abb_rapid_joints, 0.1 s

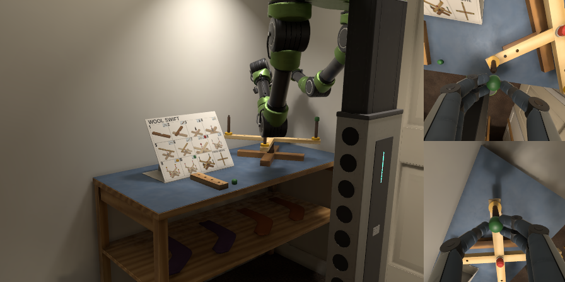R joints 28 48 60 35 -86 122, 714 -487 1044, 2 -1 -100, -83 -56 -1, 15, tips 0 -16 145, 12 17 145, -12 16 146. L joints -35 20 115 31 -104 145, 443 -103 1070, 0 0 -100, 7 -100 0, 16, tips 0 18 146, 12 -17 146, -12 -14 147. Torso joints 677. Base. Camera -791 1313 1351, 74 -64 -21, -65 -76 0
T_ROB_R: MoveAbsJ [28.0,48.3,59.9,34.7,-86.1,122.2], vmax, fine, tool0;
T_ROB_R: g_MoveTo 15.1;
T_ROB_R: Set_thumb [0.0,-16.1,145.3];
T_ROB_R: Set_index [11.5,16.6,145.5];
T_ROB_R: Set_middle [-11.5,15.5,145.7];
T_ROB_L: MoveAbsJ [-35.3,20.2,114.5,31.1,-104.4,145.3], vmax, fine, tool0;
T_ROB_L: g_MoveTo 16.3;
T_ROB_L: Set_thumb [0.0,17.8,145.9];
T_ROB_L: Set_index [11.5,-16.7,146.0];
T_ROB_L: Set_middle [-11.5,-14.5,146.6];
Set_torso [677.3];
Set_base [0.0,0.0,0.0];

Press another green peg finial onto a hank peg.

T_ROB_R: MoveAbsJ [27.9,47.6,63.3,34.5,-88.0,123.6], vmax, fine, tool0;
T_ROB_R: g_MoveTo 0.2;
T_ROB_R: Set_thumb [0.0,-5.7,141.2];
T_ROB_R: Set_index [11.5,7.2,142.4];
T_ROB_R: Set_middle [-11.5,8.7,143.5];
T_ROB_L: g_MoveTo 1.1;
T_ROB_L: Set_thumb [0.0,11.2,144.0];
T_ROB_L: Set_index [11.5,-11.6,144.2];
T_ROB_L: Set_middle [-11.5,-8.5,144.6];
Set_base [0.0,-0.1,0.0];
